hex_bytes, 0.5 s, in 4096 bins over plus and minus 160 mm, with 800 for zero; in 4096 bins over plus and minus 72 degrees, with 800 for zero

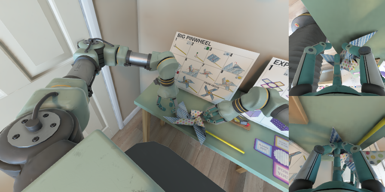R 318 557 349, -42 88 23, -81 -24 -53, 0, tips 0 -5 146, 5 5 146, -6 5 148. L 122 518 377, 16 97 -18, 48 8 87, 32, tips 0 24 147, 21 -12 147, -21 -11 147. Base. Camera 579, 0 75 66, 100 0 0

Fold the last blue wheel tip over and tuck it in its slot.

7FB806801800800800F278008008008008008008008008007538728C76715507F4C4780080080080080080080D7F17FD800800800
